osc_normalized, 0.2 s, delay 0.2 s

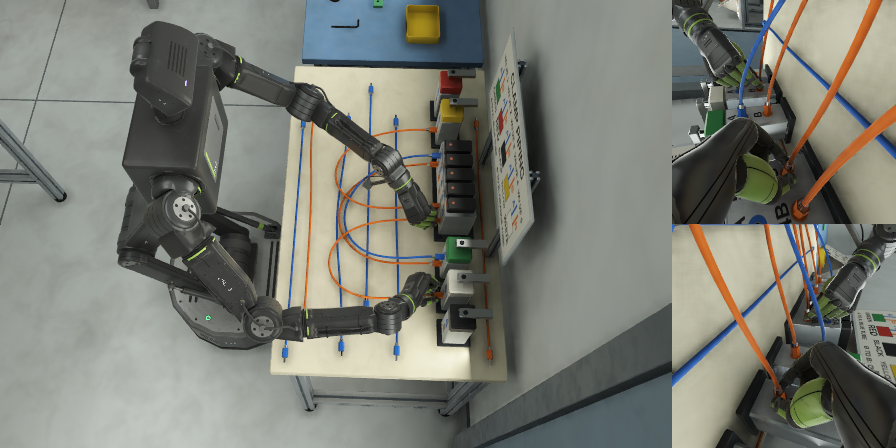R 668 -272 54, 75 2 -66, -3 100 0, 1, tips 15 36 124, 16 59 125, 7 45 62, -10 43 56, -22 42 50. L 669 -51 55, 75 4 -66, -5 100 1, 1, tips 15 -36 124, 16 -60 125, 6 -45 62, -10 -44 55, -22 -42 50. Base. Camera 448 -786 1607, -3 42 -91, 100 4 -1

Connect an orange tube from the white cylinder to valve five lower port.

[-0.011, 0.000, -0.001, 0.000, 0.000, 0.000, 1.00, 0.002, -0.080, 0.027, -0.008, 0.088, 0.031, 0.000, 0.000, 0.011, 0.000, 0.000, 0.000, 0.000, 0.000, 0.000, -0.012, -0.001, -0.002, 0.000, 0.000, 0.000, 1.00, -0.018, 0.113, 0.039, -0.013, -0.111, 0.040, 0.000, 0.000, 0.000, 0.000, 0.000, 0.000, 0.000, 0.000, 0.000, 0.000, 0.000, 0.000]
